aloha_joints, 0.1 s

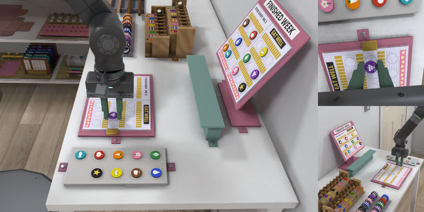R joints 0 46 101 -1 33 99, 488 -64 43, -1 -1 -100, -99 15 0, 23. Torso joints 479. Camera 482 -629 564, 17 73 -66, 98 -18 5
[-0.005, 0.796, 1.770, -0.010, 0.580, 1.730, 0.21, 0.479]

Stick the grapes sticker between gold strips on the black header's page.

[-0.003, 0.795, 1.771, -0.006, 0.578, 1.725, 0.21, 0.479]
